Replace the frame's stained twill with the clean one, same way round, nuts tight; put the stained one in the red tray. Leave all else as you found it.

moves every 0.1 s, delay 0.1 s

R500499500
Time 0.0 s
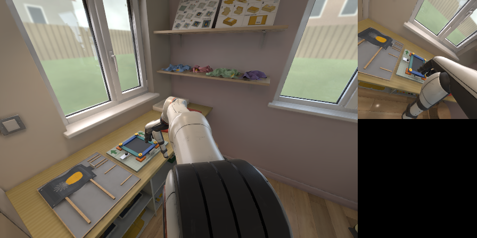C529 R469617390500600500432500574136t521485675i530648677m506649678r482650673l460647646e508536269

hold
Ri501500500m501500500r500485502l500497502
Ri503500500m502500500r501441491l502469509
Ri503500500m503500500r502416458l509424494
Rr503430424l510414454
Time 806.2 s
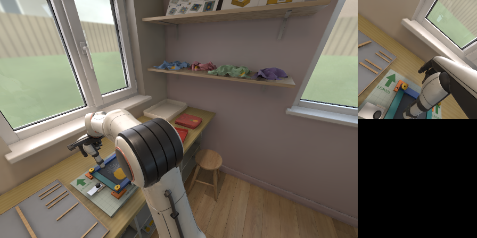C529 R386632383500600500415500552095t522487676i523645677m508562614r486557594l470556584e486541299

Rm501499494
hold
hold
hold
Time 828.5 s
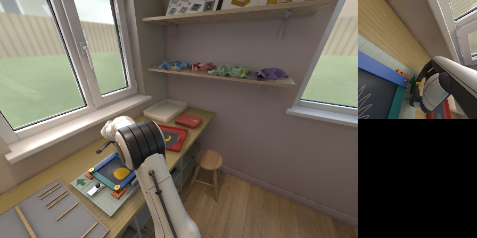C529 R409653428531590530430500572009t525544654i525586657m509563591r485560582l469559574e475551315

R499500498513500486500
R499500499513500486500
R500502499513500486500
R500503499511500489500
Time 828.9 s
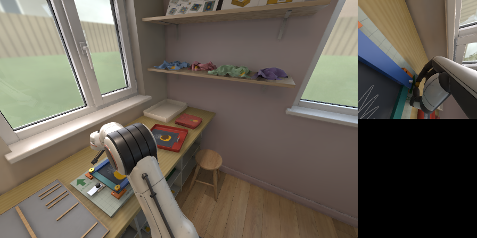C529 R409653429546577544431500572009t525544654i525586657m509563591r485560582l469559574e471553314

R500501499506500494500
hold
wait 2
R501500499
R501501499
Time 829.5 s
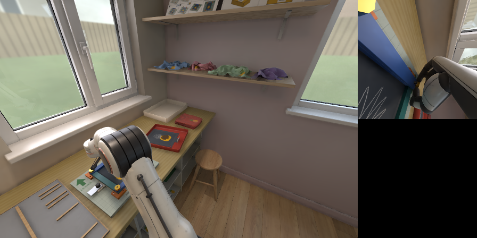C529 R409653429552570550431500572009t525544654i525586657m509563591r485560582l469559574e468555314

R501502500
R501502500
R501499499t500503500i500496498
hold
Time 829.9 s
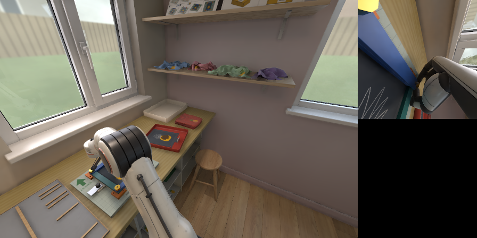C529 R409654429552570550431500572009t525544654i525586657m509563591r485560582l469559574e467555314

hold
R501499500
hold
hold
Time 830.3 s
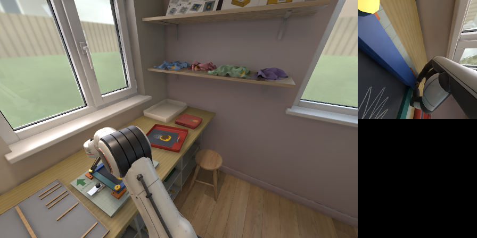C529 R409654429552570550431500572010t524544655i525586656m509563591r485560582l469559574e467555314

Rt501503499i501497498
Rt500501500i500499500
Rt500499500i500501500
Ri500501500
Rt500498500i500502500
